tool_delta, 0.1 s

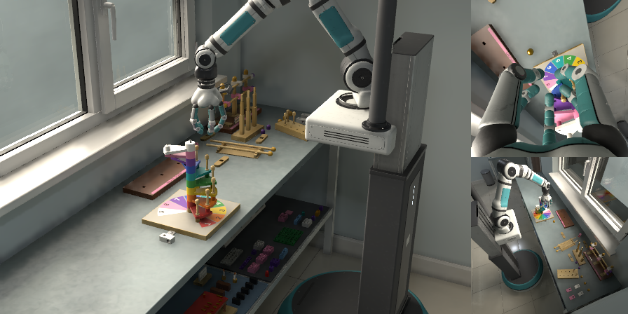R -94 875 2175, 1 100 -2, -29 -1 -96, 39, tips 0 -28 147, 26 -9 146, 16 22 147, -16 22 146, -26 -8 147. Base. Camera 1865, 0 41 91, 100 0 0

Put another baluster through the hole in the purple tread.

R511446503501500509501t500500500i500500501m500500499r500500500l499500500 B500500500
